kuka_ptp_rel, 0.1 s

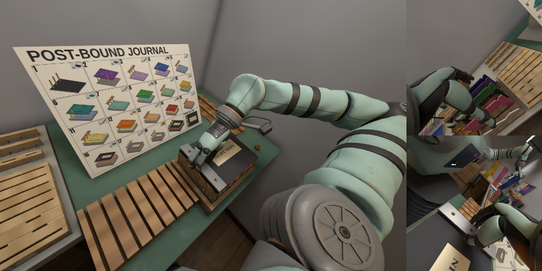R joints 112 122 -92 137 -53 72 94, 328 -252 111, -7 14 -99, 0 99 14, 23, tips 13 23 104, 18 58 106, 3 58 105. L joints 92 105 -31 134 132 -105 92, 430 270 233, 0 0 -100, -100 0 0, 81, tips 13 10 103, 18 -89 104, 3 -90 105. Torso joints 110. Base. Head -44 32. Camera 223 -63 411, 41 -59 -69, -66 -72 22

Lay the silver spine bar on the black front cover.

R: GRIP(9.2)
R: SET_thumb({thumb_x -1.8, thumb_y -8.0, thumb_z 2.0})
R: SET_index({index_x 0.0, index_y 5.0, index_z 1.0})
R: SET_middle({middle_x 0.0, middle_y 4.0, middle_z 1.0})
